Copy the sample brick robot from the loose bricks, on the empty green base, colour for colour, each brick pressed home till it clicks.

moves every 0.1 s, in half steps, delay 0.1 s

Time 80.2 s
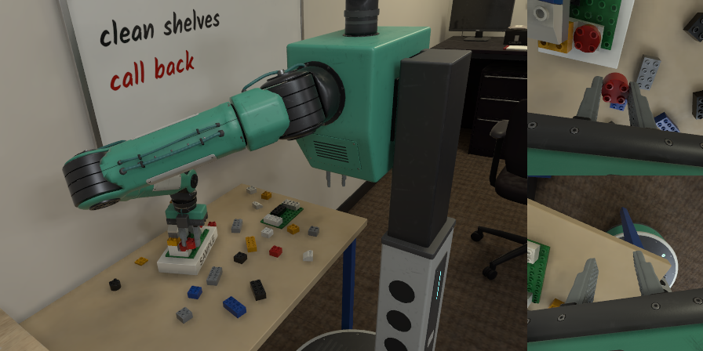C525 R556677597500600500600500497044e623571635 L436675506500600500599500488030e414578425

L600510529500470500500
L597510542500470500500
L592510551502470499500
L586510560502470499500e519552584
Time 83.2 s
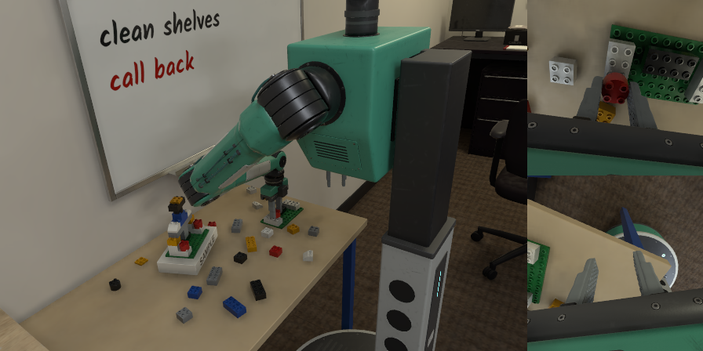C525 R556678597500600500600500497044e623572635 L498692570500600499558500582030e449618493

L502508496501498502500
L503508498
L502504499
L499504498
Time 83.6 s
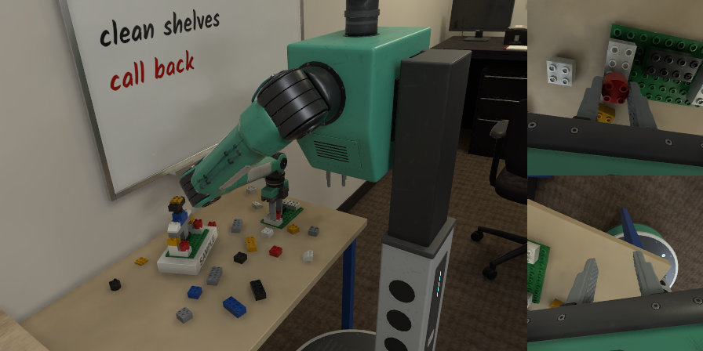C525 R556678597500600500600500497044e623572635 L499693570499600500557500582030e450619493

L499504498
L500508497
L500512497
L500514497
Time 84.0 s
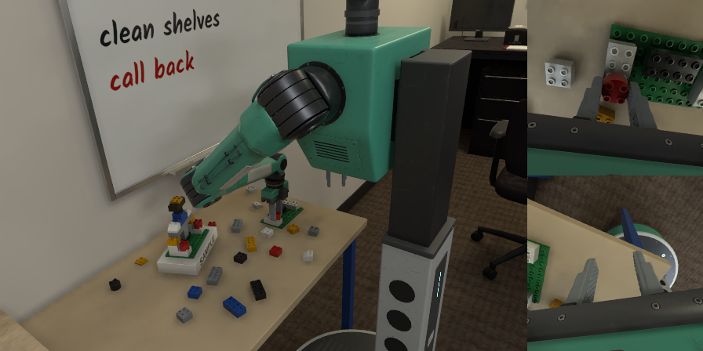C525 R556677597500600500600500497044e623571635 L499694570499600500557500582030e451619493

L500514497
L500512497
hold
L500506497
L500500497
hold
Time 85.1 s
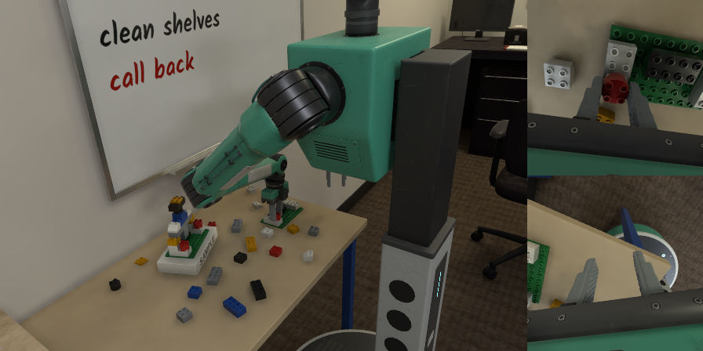C525 R556678597500600500600500497044e623571635 L499695570499600500557500582030e451619493

L500498497
hold
hold
hold
L499478496e490488503
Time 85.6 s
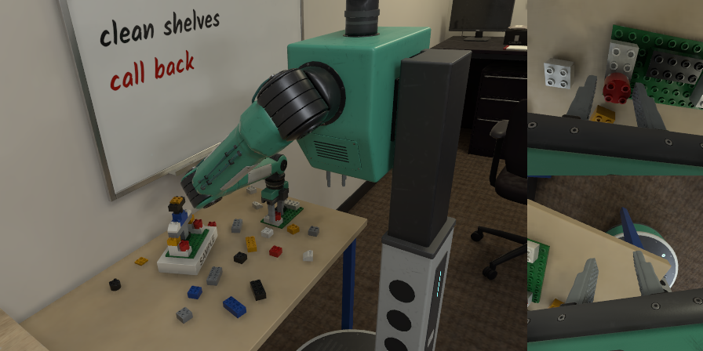C525 R556678597500600500600500497044e623571635 L499695570499600500557501582044e451619493

L496460491e480482500
L484452469e466482478
L471458442502500499510e452484454
L461482429
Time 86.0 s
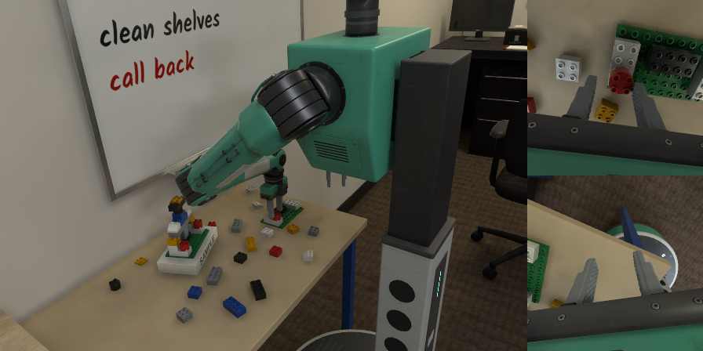C525 R556678597500600500600500497044e623571635 L496687566499600500557500582045e443615488

L461508429
L476524453
L490528480
L499518496
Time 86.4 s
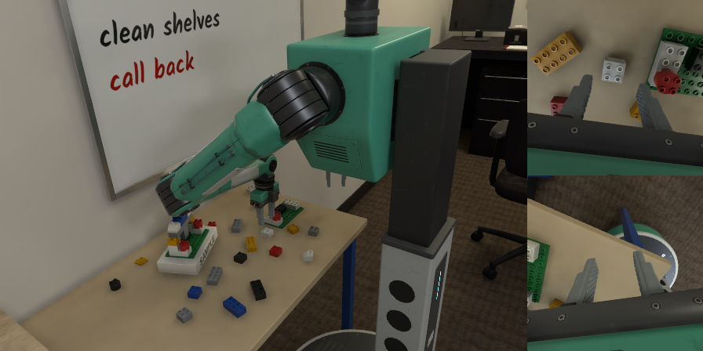C525 R556677597500600500600500497044e623571635 L490688554500600501557499582054e438616478

hold
hold
hold
L500518497
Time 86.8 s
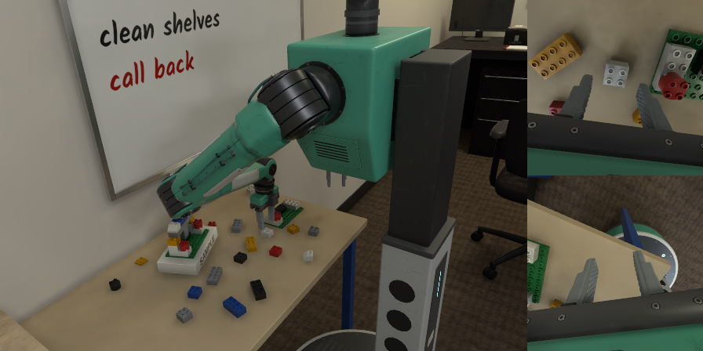C525 R556678597500600500600500497044e623571635 L490691554500600500557500582054e439617478

L502536499
L502542499
L500538500500500500500e512508506
L500528497
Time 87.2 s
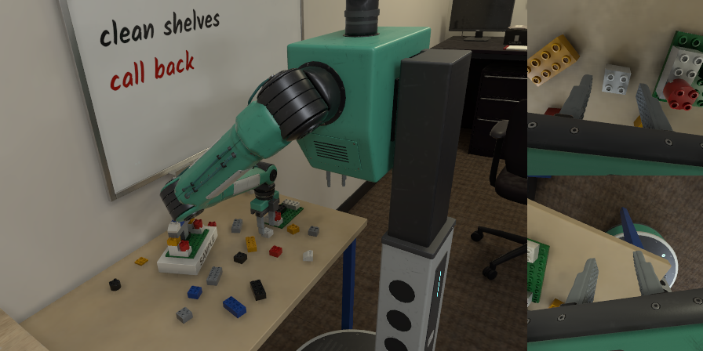C525 R556678597500600500600500497044e623571635 L490698554500600500557500582054e442620478

L499516498
hold
L500500497
L500498497500500500460
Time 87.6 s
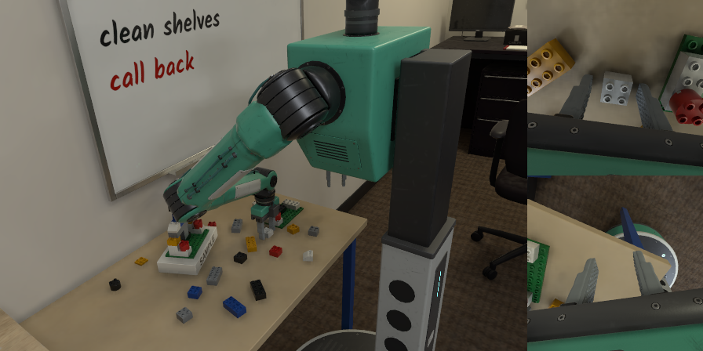C525 R556678597500600500600500497044e623571635 L490701554500600500557500582054e442620478

L500498497500500500460
L499498498500500500460
hold
hold
hold
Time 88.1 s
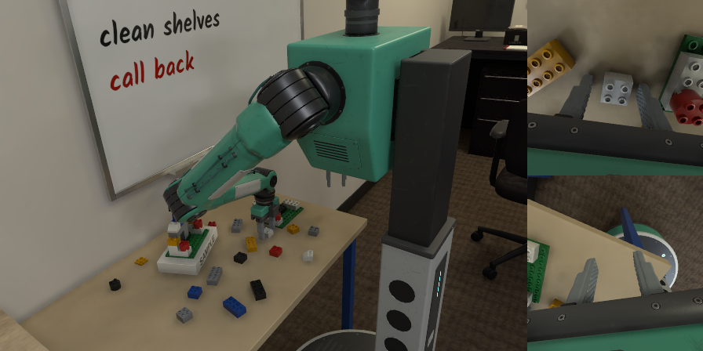C525 R556678597500600500600500497044e623571635 L489701554500600500557500582054e442620478

L502498499500500500464
hold
hold
hold
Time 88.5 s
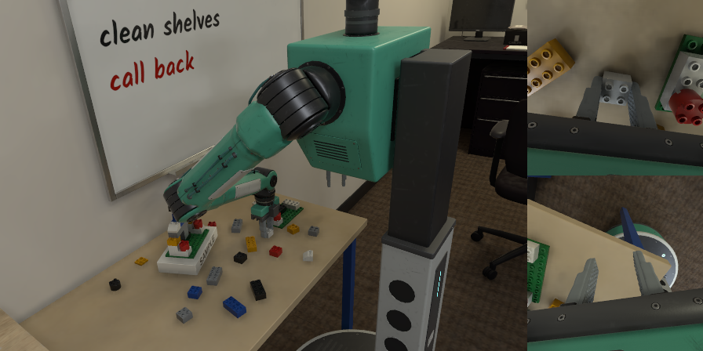C525 R556678597500600500600500497044e623571635 L490701554500600500557500582031e442620478

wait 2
L500476497
L500452500
L501432514
L503424533e490470533
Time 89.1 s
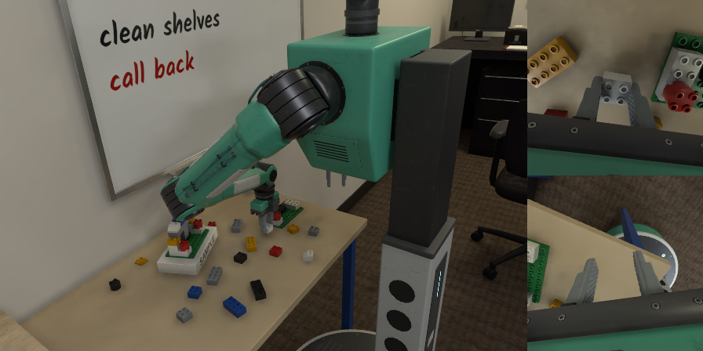C525 R556678597500600500600500497044e623571635 L490695555500600500557500582031e441619478

L503442563e506472558
L504472585e527484572
L503504580e537496565
L503526560e538502547
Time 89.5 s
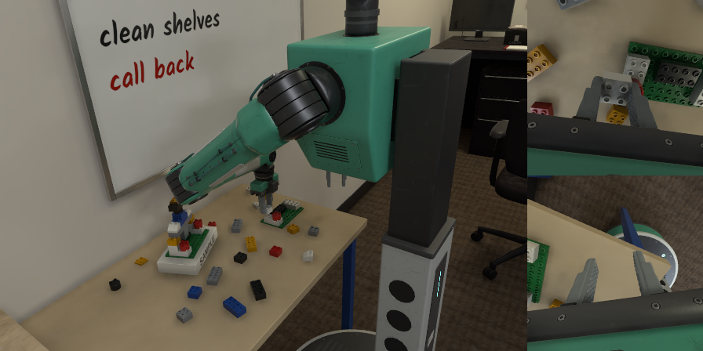C525 R556678597500600500600500497044e623571635 L490685570500600499557501582031e443614489

L501530532
L499526508
L499516496
hold
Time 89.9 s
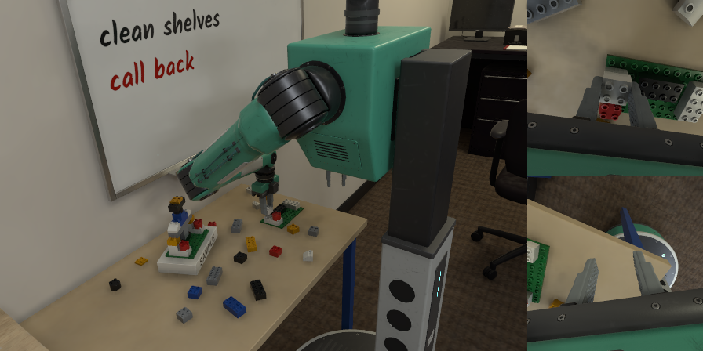C525 R556678597500600500600500497044e623571635 L490691576500600499557501582031e449615496

hold
hold
L508504494
L514508492500498500500
L512508493
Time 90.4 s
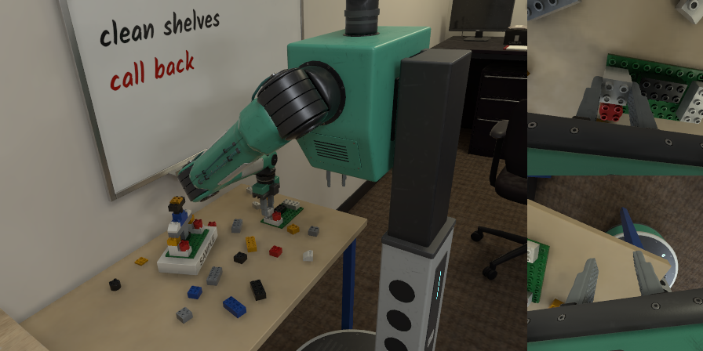C525 R556678597500600500600500497044e623571635 L491693576500600500557500582031e449615495

L505506496
L500504497
L499504498
L499508498
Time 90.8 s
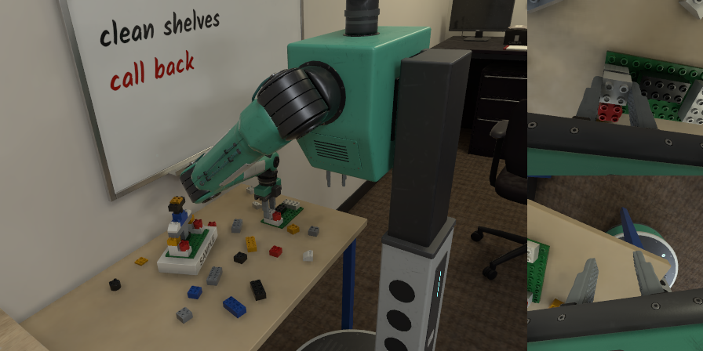C525 R556678597500600500600500497044e623571635 L492694575500600500557500582031e450617495

L499512496
L499516496
L499518496
L499520496
L499518496
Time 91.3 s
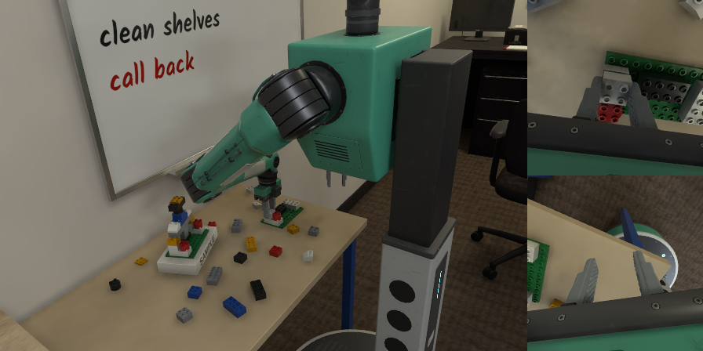C525 R556678597500600500600500497044e623571635 L492694575500600499557501582031e450617495

L499512496
L499506496
hold
hold
L499500496
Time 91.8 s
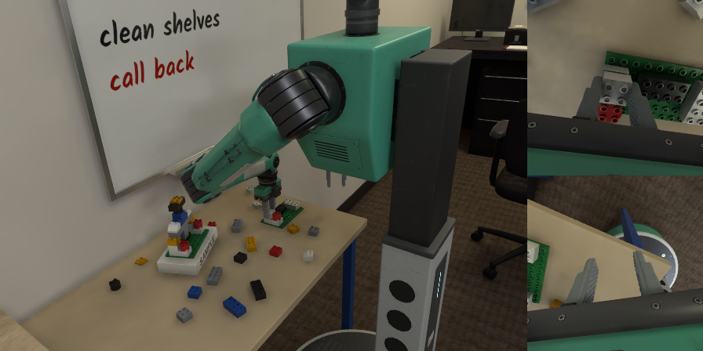C525 R556678597500600500600500497044e623571635 L492694575500600499557500582031e450617495

L499494496
hold
hold
hold
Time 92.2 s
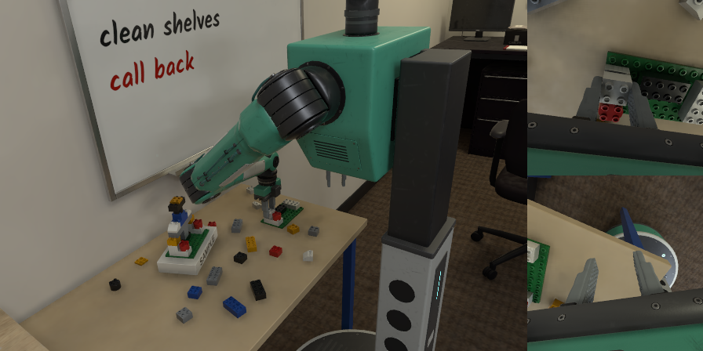C525 R556677597500600500600500497044e623571635 L492694575500600499557500582031e450617495

L500500497
L500504497
L500506497
L500508497
L500512497
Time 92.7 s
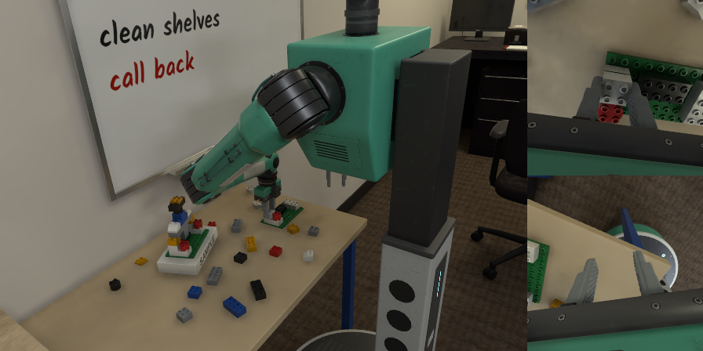C525 R556677597500600500600500497044e623571635 L492694575500600500557500582031e450617495

L500516497
L500514497
L499512496500498500500
hold
L499506496
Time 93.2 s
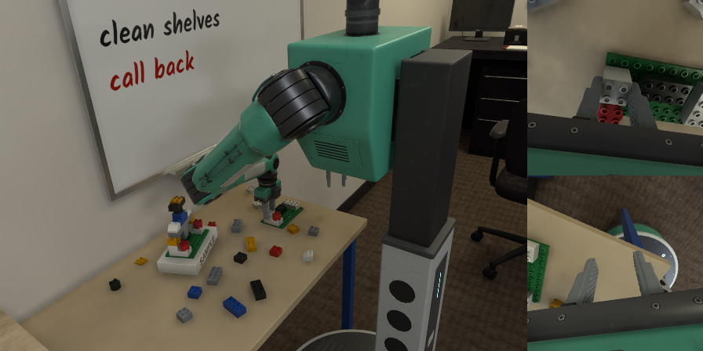C525 R556678597500600500600500497044e623571635 L492695575500600500556500583031e451617495

L500500497
hold
L500500497500500500500
hold
hold
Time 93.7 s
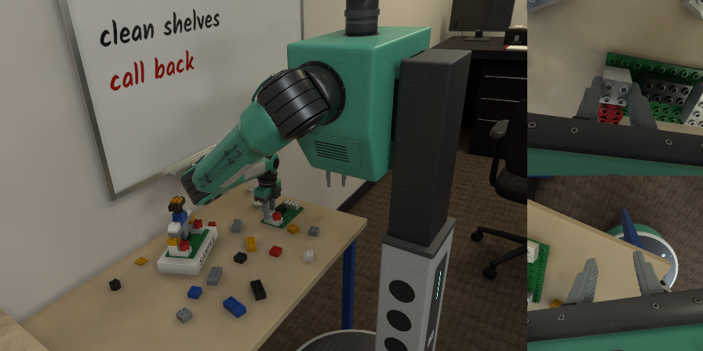C525 R556678597500600500600500497044e623571635 L492695575500600500556500583031e451618494

L499500496500500500513
hold
L500498497
Le498494507
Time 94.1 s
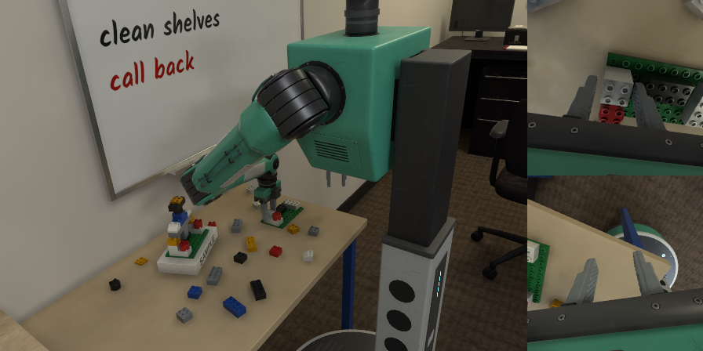C525 R556678597500600500600500497044e623571635 L492696575500600500556500583044e451618494

hold
hold
hold
L499476496
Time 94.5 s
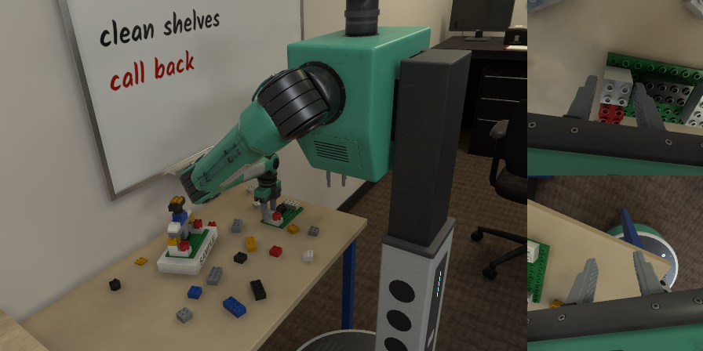C525 R556678597500600500600500497044e623571635 L492695575500600500556500583044e450617495

L496452488
L482442463500502500500
L470446437500504500510
L457460417500504500500e438478432
